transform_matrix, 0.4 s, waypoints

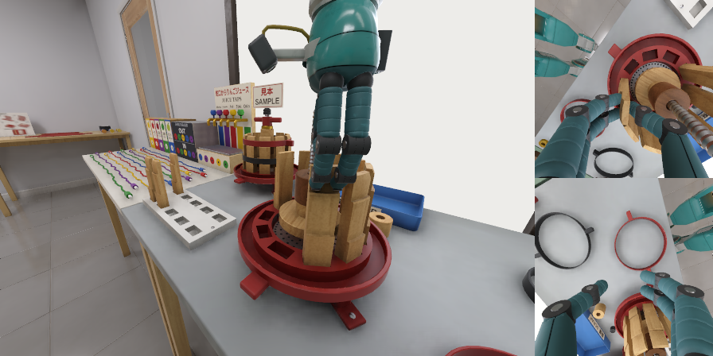R 386 -144 214, 0 0 -100, -82 57 0, 44, tips 0 -31 145, 12 30 146, -12 30 147. L 392 70 188, -3 -1 -100, 92 40 -3, 4, tips 0 12 145, 12 -9 147, -12 -10 146. Base. Head 27 20. Camera 191 42 253, 84 43 -34, 45 -89 0
right matrix: -0.566 -0.824 0.001 0.386 -0.824 0.566 -0.003 -0.144 0.002 -0.003 -1.000 0.214; gripper: 0.044; thumb: 0.000 -0.031 0.145; index: 0.012 0.030 0.146; middle: -0.012 0.030 0.147
left matrix: -0.397 0.917 -0.029 0.392 0.918 0.397 -0.011 0.070 0.002 -0.031 -1.000 0.188; gripper: 0.004; thumb: 0.000 0.012 0.145; index: 0.012 -0.009 0.147; middle: -0.012 -0.010 0.146
base: 0.000 0.000 0.000
head: 0.470 0.346

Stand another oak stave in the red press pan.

right matrix: -0.566 -0.824 0.001 0.387 -0.824 0.566 -0.003 -0.144 0.002 -0.003 -1.000 0.214; gripper: 0.045; thumb: 0.000 -0.032 0.145; index: 0.012 0.031 0.146; middle: -0.012 0.031 0.147
left matrix: -0.397 0.917 -0.029 0.392 0.918 0.397 -0.011 0.070 0.001 -0.031 -1.000 0.179; gripper: 0.000; thumb: 0.000 -0.019 0.125; index: 0.012 0.016 0.132; middle: -0.012 0.014 0.133
